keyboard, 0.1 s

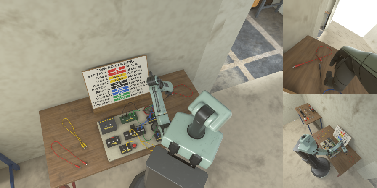R 216 1444 995, -5 99 12, 98 3 21, 9, tips 22 36 129, 23 76 131, 8 52 89, -13 48 80. Base. Camera 1574, 2 83 56, 100 -3 0

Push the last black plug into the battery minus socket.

> d4 f10 w3 i3 e6
